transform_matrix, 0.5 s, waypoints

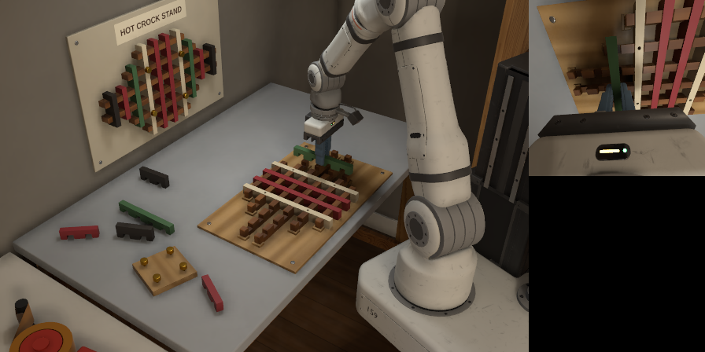R -20 -439 866, -1 -1 -100, 94 34 -1, 13. Base. Camera 803 534 1671, -46 -69 -56, -83 56 -2
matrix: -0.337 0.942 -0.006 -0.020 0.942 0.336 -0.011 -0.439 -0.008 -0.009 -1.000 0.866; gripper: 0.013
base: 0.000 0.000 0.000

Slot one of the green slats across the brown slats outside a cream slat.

matrix: -0.334 0.943 -0.001 -0.018 0.943 0.334 -0.007 -0.434 -0.006 -0.003 -1.000 0.862; gripper: 0.000
